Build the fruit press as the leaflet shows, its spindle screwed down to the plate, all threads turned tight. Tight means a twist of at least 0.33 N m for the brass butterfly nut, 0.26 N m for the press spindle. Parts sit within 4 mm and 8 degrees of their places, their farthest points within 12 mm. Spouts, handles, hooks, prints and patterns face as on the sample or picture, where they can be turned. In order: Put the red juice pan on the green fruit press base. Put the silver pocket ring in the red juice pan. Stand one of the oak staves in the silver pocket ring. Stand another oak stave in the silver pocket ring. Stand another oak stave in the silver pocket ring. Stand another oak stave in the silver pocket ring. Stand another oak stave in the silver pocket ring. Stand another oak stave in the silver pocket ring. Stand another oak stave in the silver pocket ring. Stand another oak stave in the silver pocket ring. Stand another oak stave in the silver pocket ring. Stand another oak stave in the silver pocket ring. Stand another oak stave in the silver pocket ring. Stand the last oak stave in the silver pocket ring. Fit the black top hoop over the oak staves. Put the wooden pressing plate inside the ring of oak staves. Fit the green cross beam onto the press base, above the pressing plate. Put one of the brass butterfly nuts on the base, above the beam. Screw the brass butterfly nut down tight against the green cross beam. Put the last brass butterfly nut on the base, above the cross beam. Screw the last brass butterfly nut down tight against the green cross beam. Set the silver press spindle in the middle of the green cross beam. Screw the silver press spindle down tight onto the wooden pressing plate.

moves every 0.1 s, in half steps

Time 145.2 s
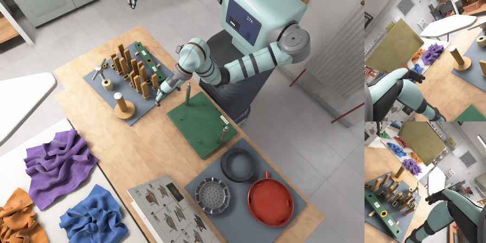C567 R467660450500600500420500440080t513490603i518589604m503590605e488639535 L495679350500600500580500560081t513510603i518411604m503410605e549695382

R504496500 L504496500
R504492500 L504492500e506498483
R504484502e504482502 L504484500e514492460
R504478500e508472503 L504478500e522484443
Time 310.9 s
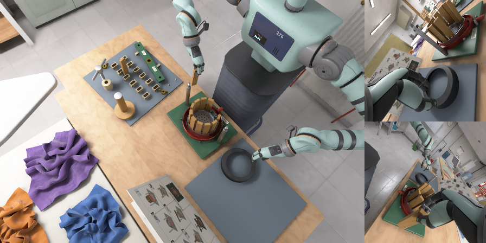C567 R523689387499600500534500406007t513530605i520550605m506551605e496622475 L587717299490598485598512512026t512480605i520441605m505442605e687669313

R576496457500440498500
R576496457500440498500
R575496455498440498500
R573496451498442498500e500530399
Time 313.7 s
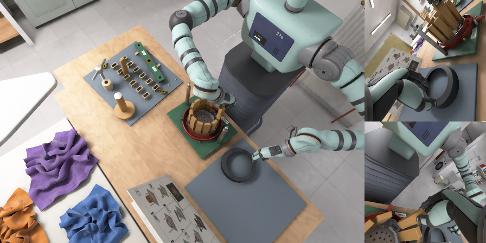C567 R550697348500600500600500508007t513531605i520551606m506550605e506653413 L587717299490598485598512512026t512480605i520441605m505442605e687669313

R489506505504496496500e504520496
R491514505504496496500e506530495
R496522504e506530495
R498524504
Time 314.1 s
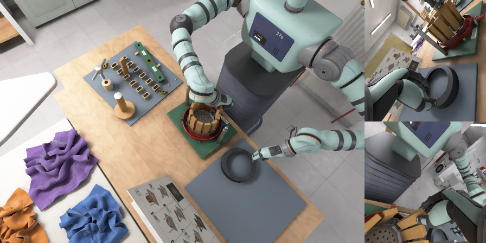C567 R548700348503600502599497510007t513531605i520551606m506550605e507658413 L587717299490598485598512512026t512480605i520441605m505442605e687669313

R500524504
R502522502
R502520502
R500512504
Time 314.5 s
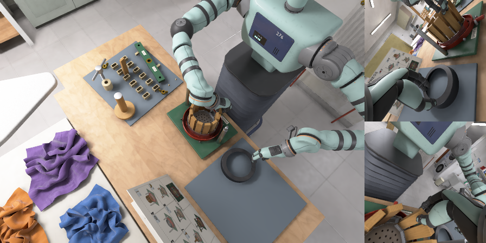C567 R548706348503600502599497510007t513531605i520551606m506550605e507662413 L587717299490598485598512512026t512480605i520441605m505442605e687669313

hold
hold
hold
R500496502t501505498i500497499m500497499
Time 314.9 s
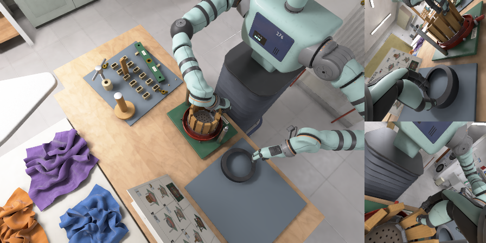C567 R548706348503600502599497510007t513531605i520551606m506551605e507662413 L587717299490598485598512512026t512480605i520441605m505442605e687669313

Rt500501500i500499500m500499500
R500494502t500499500i500501500m500501500
R500490504t500499500i500502500m500502500
R500470504t500498500i500503500m500503500
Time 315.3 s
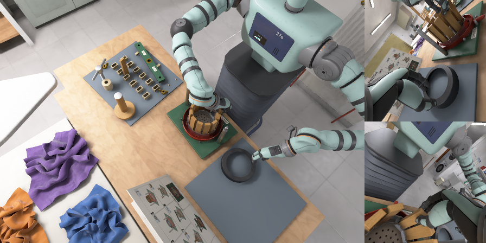C567 R548705348503600502599497510011t513528605i520552606m506552605e507662413 L587717299490598485598512512026t512480605i520441605m505442605e687669313

R498448504500502500500t500498500i500503500m500503500
R491438505500510500500t500491500i500508500m500508500
R479440508500522500500t500489500i500509500m500509500
R459454515500538500500i500507500m500506500
